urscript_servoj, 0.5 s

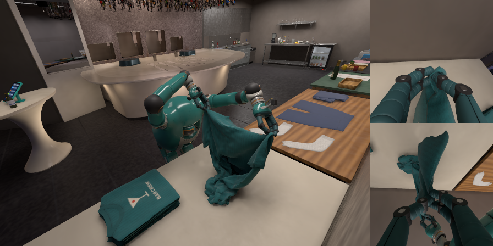R joints 156 59 -56 125 105 -105 4, 356 -49 379, 66 11 -75, -17 98 0, 0, tips 0 -4 146, 12 5 148, -12 2 146. L joints 133 37 -59 59 -107 67 -46, 739 -41 379, 71 -40 -58, -29 -92 27, 0, tips 0 8 146, 12 -3 147, -12 -5 147. Torso joints 363. Base. Camera 994 -688 788, -70 52 -48, 62 78 -6
servoj([2.7277, 1.0354, -0.9796, 2.1855, 1.8389, -1.8271, 0.0741]) # right
rq_move(255) # right
set_thumb([0.000, -0.004, 0.146]) # right
set_index([0.012, 0.005, 0.148]) # right
set_middle([-0.012, 0.002, 0.146]) # right
servoj([2.3246, 0.6535, -1.0240, 1.0226, -1.8733, 1.1700, -0.8027]) # left
rq_move(255) # left
set_thumb([0.000, 0.008, 0.146]) # left
set_index([0.012, -0.003, 0.147]) # left
set_middle([-0.012, -0.005, 0.147]) # left
set_torso([0.363])
set_base([0.000, 0.000, 0.0000])

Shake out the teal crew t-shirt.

servoj([2.7291, 1.0282, -0.9804, 2.1799, 1.8361, -1.8259, 0.0722]) # right
set_thumb([0.000, 0.024, 0.128]) # right
set_index([0.012, -0.019, 0.134]) # right
set_middle([-0.012, -0.019, 0.134]) # right
servoj([2.3202, 0.6694, -1.0250, 1.0410, -1.8778, 1.1749, -0.7894]) # left
set_thumb([0.000, -0.020, 0.128]) # left
set_index([0.012, 0.020, 0.134]) # left
set_middle([-0.012, 0.016, 0.134]) # left
set_base([0.000, 0.001, -0.0060])
